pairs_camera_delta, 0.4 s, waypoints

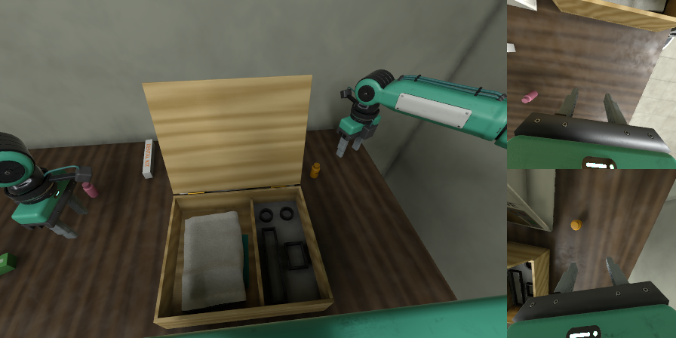R 299 -62 723, 0 66 75, 88 -35 31, 56. L -410 121 529, 0 66 75, 9 75 -66, 50. Base. Head -6 49. Camera 687, 0 -66 -75

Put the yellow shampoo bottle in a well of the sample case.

R: position x=-61 y=-10 z=+62 rotation rx=+0.6 ry=+12.9 rz=+14.5 | L: position x=+0 y=+0 z=+0 | base forward=+0 left=+0 turn_left=+0.0
